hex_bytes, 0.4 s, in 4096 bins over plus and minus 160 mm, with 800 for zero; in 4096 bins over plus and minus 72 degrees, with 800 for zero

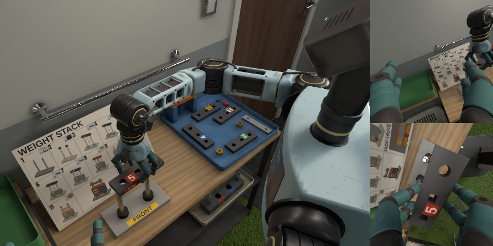R -118 631 505, -1 100 0, 92 1 -40, 49, tips 19 -24 130, 19 42 131, -19 27 131, -19 -39 131. L -195 455 208, -51 7 86, 83 32 47, 112, tips 19 66 131, 19 -66 131, -19 -66 131, -19 66 131. Base. Camera 871, 2 66 75, 100 -3 0

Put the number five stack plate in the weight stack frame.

8B76718517DD7E4875B0A800800800800800800800800800800800800800800800800800800000800800800800800800800800800800800800800800800
